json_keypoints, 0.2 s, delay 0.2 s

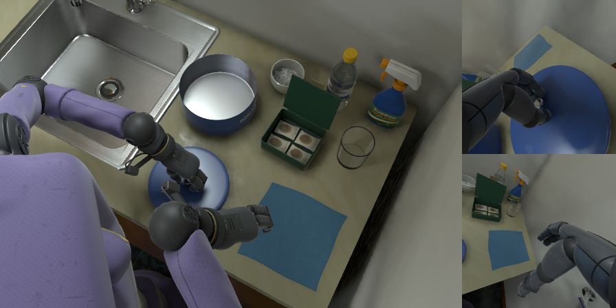R 413 13 295, 0 0 -100, 100 0 0, 83, tips 17 -11 104, 26 92 107, 7 92 107. L 349 239 33, -1 0 -100, -80 60 1, 26, tips 17 -18 105, 26 -60 105, 7 -60 105. Camera 349 -228 1161, 10 41 -91, 96 -28 -2
{"right": {"points": [413.5, 13.3, 414.9, 362.1, 13.1, 295.0, 464.7, 13.1, 294.9], "thumb": [16.7, -10.8, 104.2], "index": [26.3, 91.7, 106.6], "middle": [7.2, 91.7, 106.6]}, "left": {"points": [350.5, 239.0, 153.0, 331.1, 252.8, 33.1, 367.8, 225.2, 32.8], "thumb": [16.8, -18.5, 105.4], "index": [26.3, -60.0, 105.5], "middle": [7.2, -60.0, 105.5]}}

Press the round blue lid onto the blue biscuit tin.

{"right": {"points": [414.0, 12.9, 414.9, 362.7, 12.8, 294.9, 465.3, 12.8, 294.8]}, "left": {"points": [350.3, 239.5, 151.9, 333.0, 251.6, 31.9, 366.2, 226.7, 31.9], "thumb": [16.8, -23.6, 105.8], "index": [26.3, -57.2, 106.5], "middle": [7.2, -63.4, 106.7]}}
